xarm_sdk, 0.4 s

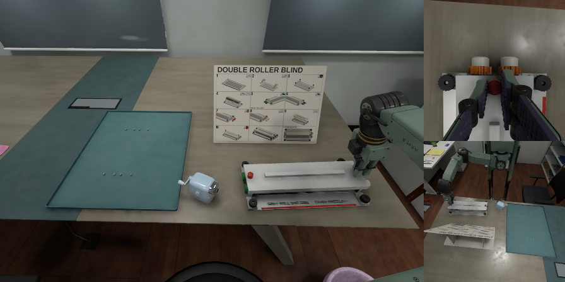R 651 -456 829, 2 -28 -96, -100 -7 0, 16. Base. Head 2 45. Camera 238 3 1346, 71 2 -70, 3 -100 0
arm.set_servo_cartesian([650.7, -456.3, 828.8, -179.9, -16.0, -85.8])
arm.set_gripper_position(113)
base.move(0.0, 0.0, 0.0)
head.move(1.8, 44.7)

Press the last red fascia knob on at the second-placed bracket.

arm.set_servo_cartesian([650.7, -456.3, 828.8, -179.8, -16.0, -85.8])
arm.set_gripper_position(199)
base.move(0.2, -0.1, 0.0)
head.move(1.9, 44.8)
